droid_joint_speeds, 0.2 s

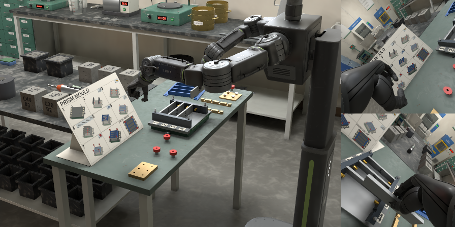R joints 78 35 -101 108 43 -72 85, 508 -87 978, -11 0 -99, 99 -1 -11, 3, tips 12 30 105, 19 45 106, 4 45 105, -9 36 47, -18 35 43. L joints 72 79 -76 98 83 -49 5, 533 404 1081, 0 -1 -100, -97 26 0, 11, tips 14 -23 91, 14 -56 92, 6 -37 62, -8 -34 56, -18 -33 50. Torso joints 841. Base. Camera -427 1887 1815, 44 -80 -41, -88 -48 -1

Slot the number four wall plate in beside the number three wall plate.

[0.10, -0.66, -0.36, -0.43, 0.14, 0.11, 0.38, 1.00, 0.000, 0.000, 0.000, 0.000, 0.000, 0.000, 0.000, 0.000, 0.000, 0.000, 0.000, 0.000, 0.000, 0.000, 0.000, 0.00, 0.00, 0.00, 0.01, -0.01, 0.00, 0.01, 0.86, 0.000, 0.000, 0.000, 0.000, 0.000, 0.000, 0.000, 0.000, 0.000, 0.000, 0.000, 0.000, 0.000, 0.000, 0.000, 0.003, 0.000, 0.000, 0.00]
